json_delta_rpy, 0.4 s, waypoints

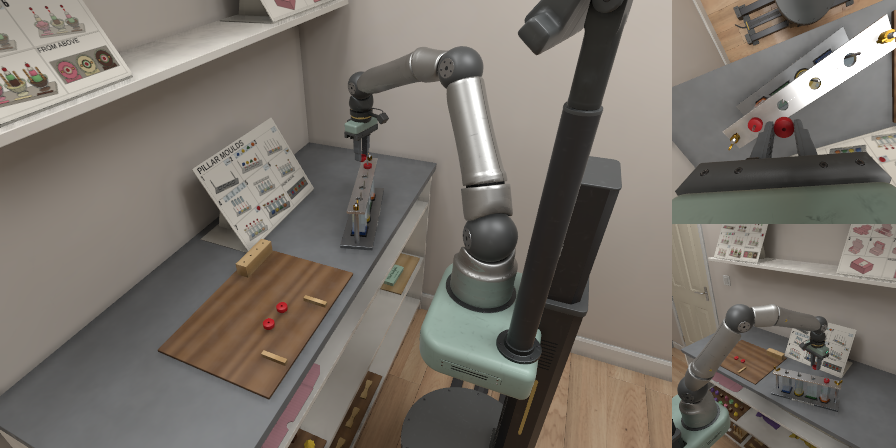R 491 -328 1031, 0 1 -100, 26 97 1, 28. Camera -29 874 1671, 38 -73 -57, -90 -43 -5

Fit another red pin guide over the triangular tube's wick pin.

{"arm": {"position": {"x": -16.5, "y": 4.7, "z": -6.0}, "grip": 0.00}}
